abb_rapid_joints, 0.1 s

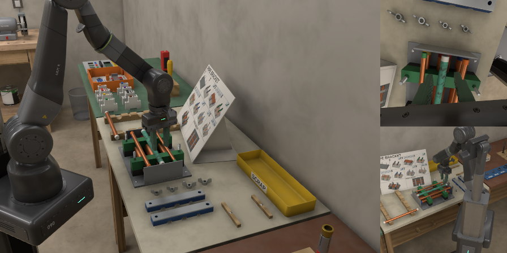R joints -58 29 104 -1 47 87, 327 298 132, 1 -1 -100, -49 -87 0, 36. Torso joints 517. Base. Camera 851 -603 724, -37 81 -45, 91 42 2
MoveAbsJ [-57.8,28.9,104.1,-0.8,47.1,87.4], vmax, fine, tool0;
g_MoveTo 35.6;
Set_torso [516.8];
Set_base [0.0,0.0,0.0];

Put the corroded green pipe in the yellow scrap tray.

MoveAbsJ [-64.7,29.4,103.3,-0.3,47.1,105.6], vmax, fine, tool0;
Set_base [-0.1,0.1,0.0];
